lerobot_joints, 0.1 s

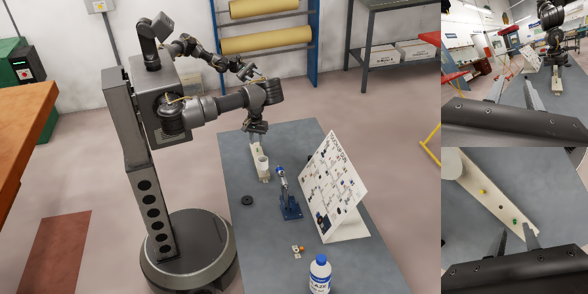R joints 91 0 -116 98 -64 -2 -43, 445 -21 806, 0 0 -100, -77 64 0, 34. L joints 69 61 -108 81 32 54 -125, 571 308 968, 27 -96 1, -85 -24 -47, 41. Torso joints 718. Base. Camera 15 -1487 1967, 13 78 -61, 96 -26 -12
{"right_j1.pos": 91.0, "right_j2.pos": -0.1, "right_j3.pos": -116.3, "right_j4.pos": 98.0, "right_j5.pos": -63.6, "right_j6.pos": -2.4, "right_j7.pos": -42.9, "right_grip.pos": 31, "left_j1.pos": 68.5, "left_j2.pos": 61.1, "left_j3.pos": -107.6, "left_j4.pos": 80.6, "left_j5.pos": 31.9, "left_j6.pos": 54.3, "left_j7.pos": -125.5, "left_grip.pos": 37, "t1.pos": 717.7, "forward.pos": 0.0, "left.pos": 0.0, "turn_left.pos": 0.0}

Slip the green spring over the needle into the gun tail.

{"right_j1.pos": 90.8, "right_j2.pos": -0.2, "right_j3.pos": -116.5, "right_j4.pos": 97.9, "right_j5.pos": -63.4, "right_j6.pos": -2.7, "right_j7.pos": -43.0, "right_grip.pos": 31, "left_j1.pos": 68.5, "left_j2.pos": 61.1, "left_j3.pos": -107.6, "left_j4.pos": 80.6, "left_j5.pos": 31.9, "left_j6.pos": 54.3, "left_j7.pos": -125.5, "left_grip.pos": 37, "t1.pos": 717.7, "forward.pos": 0.0, "left.pos": 0.0, "turn_left.pos": 0.0}
